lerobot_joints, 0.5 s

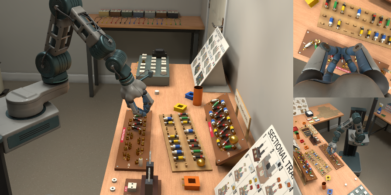R joints -3 83 13 127 -19 19 94, 402 -348 109, 37 -25 -89, -91 -31 -28, 7, tips 0 -10 152, 7 0 151, 0 16 156, -17 0 156. Torso joints 581. Base. Camera -587 -1161 794, 70 57 -44, 64 -77 1
{"j1.pos": -3.4, "j2.pos": 82.6, "j3.pos": 13.5, "j4.pos": 127.3, "j5.pos": -19.3, "j6.pos": 18.6, "j7.pos": 94.4, "grip.pos": 5, "thumb_x.pos": 0.0, "thumb_y.pos": -10.2, "thumb_z.pos": 152.3, "index_x.pos": 6.8, "index_y.pos": 0.0, "index_z.pos": 151.4, "middle_x.pos": 0.0, "middle_y.pos": 16.2, "middle_z.pos": 155.6, "ring_x.pos": -17.4, "ring_y.pos": 0.0, "ring_z.pos": 155.8, "t1.pos": 580.7, "forward.pos": 0.0, "left.pos": 0.0, "turn_left.pos": 0.0}

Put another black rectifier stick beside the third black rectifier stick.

{"j1.pos": 2.2, "j2.pos": 92.6, "j3.pos": 24.4, "j4.pos": 131.2, "j5.pos": -28.7, "j6.pos": 12.3, "j7.pos": 73.2, "grip.pos": 0, "thumb_x.pos": 0.0, "thumb_y.pos": 2.6, "thumb_z.pos": 144.3, "index_x.pos": -14.3, "index_y.pos": 0.0, "index_z.pos": 135.9, "middle_x.pos": 0.0, "middle_y.pos": -14.5, "middle_z.pos": 134.7, "ring_x.pos": 14.3, "ring_y.pos": 0.0, "ring_z.pos": 133.9, "t1.pos": 578.6, "forward.pos": 0.0, "left.pos": 0.0, "turn_left.pos": 0.0}
